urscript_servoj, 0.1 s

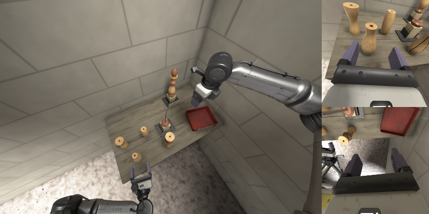R joints 95 46 -89 107 95 -94 -150, 505 -211 1094, 0 0 -100, 52 -85 0, 75. L joints 14 30 -96 118 -67 -105 -84, 264 108 805, 96 19 -18, 19 -98 0, 78. Torso joints 358. Base. Head -4 58. Camera 229 -5 1493, 53 -4 -85, -7 -100 0
servoj([1.6605, 0.7971, -1.5451, 1.8636, 1.6582, -1.6413, -2.6222]) # right
rq_move(52) # right
servoj([0.2437, 0.5297, -1.6775, 2.0610, -1.1777, -1.8327, -1.4624]) # left
rq_move(44) # left
set_torso([0.358])
set_base([0.000, 0.000, 0.0000])
set_head([-0.0699, 1.0117])

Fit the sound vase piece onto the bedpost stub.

servoj([1.6618, 0.7966, -1.5450, 1.8626, 1.6588, -1.6429, -2.6228]) # right
servoj([0.1793, 0.5595, -1.6134, 2.0818, -1.2229, -1.8117, -1.4733]) # left
rq_move(36) # left
set_torso([0.357])
set_base([0.000, 0.000, -0.0001])
